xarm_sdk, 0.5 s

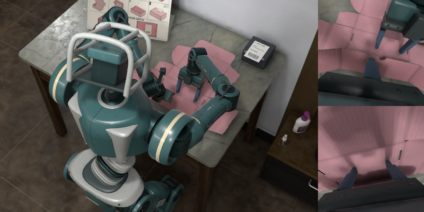R 454 -37 18, -37 0 -93, -1 -100 0, 83. L 386 25 49, 56 1 -83, -1 -100 -1, 0. Base. Camera -570 -594 1569, 48 33 -82, 55 -83 -1
right.set_servo_cartesian([454.1, -36.9, 17.5, 179.9, 21.8, -0.4])
right.set_gripper_position(638)
left.set_servo_cartesian([385.9, 24.5, 49.2, -179.2, -33.9, -0.9])
left.set_gripper_position(0)
base.move(0.0, 0.0, 0.0)

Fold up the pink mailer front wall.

right.set_servo_cartesian([462.2, -80.1, 44.3, 182.0, 20.6, -0.6])
right.set_gripper_position(481)
left.set_servo_cartesian([343.3, 26.5, 92.2, -179.3, -20.7, -0.9])
left.set_gripper_position(185)
base.move(-0.2, 0.0, 0.0)
